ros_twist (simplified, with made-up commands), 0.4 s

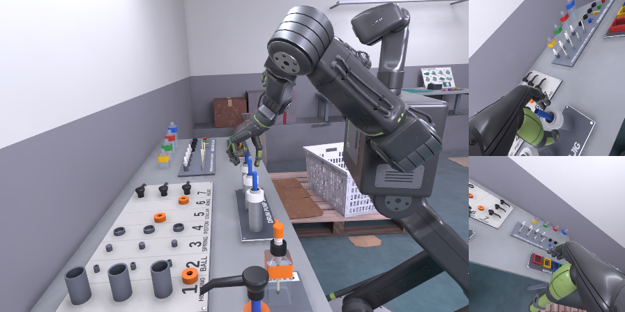R 329 -345 333, 0 0 -100, 100 0 0, 96, tips 15 -12 123, 21 106 124, 4 106 125, -13 107 122, -28 104 102. L 415 12 117, 0 1 -100, -98 22 0, 51, tips 15 -13 124, 24 -79 125, 7 -79 125, -10 -41 60, -22 -40 53. Base. Camera 281 833 413, 20 -93 -31, -98 -19 -4

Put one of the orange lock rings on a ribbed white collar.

right_twist: {linear: {x: -0.002, y: 0.000, z: 0.001}, angular: {x: 0.00, y: 0.00, z: 0.00}}
right_gripper: {position: 0.096}
right_thumb: {thumb_x: 0.000, thumb_y: 0.000, thumb_z: 0.000}
right_index: {index_x: 0.000, index_y: 0.000, index_z: 0.000}
right_middle: {middle_x: 0.000, middle_y: 0.000, middle_z: 0.000}
right_ring: {ring_x: 0.000, ring_y: 0.000, ring_z: 0.000}
right_little: {little_x: 0.000, little_y: 0.000, little_z: 0.000}
left_twist: {linear: {x: 0.002, y: 0.030, z: 0.180}, angular: {x: 0.00, y: 0.00, z: -0.10}}
left_gripper: {position: 0.052}
left_thumb: {thumb_x: 0.000, thumb_y: 0.000, thumb_z: 0.000}
left_index: {index_x: 0.000, index_y: 0.000, index_z: 0.000}
left_middle: {middle_x: 0.000, middle_y: 0.000, middle_z: 0.000}
left_ring: {ring_x: 0.000, ring_y: 0.001, ring_z: 0.006}
left_little: {little_x: 0.001, little_y: 0.002, little_z: 0.010}
cmd_vel: {linear: {x: 0.000, y: 0.000}, angular: {z: 0.000}}
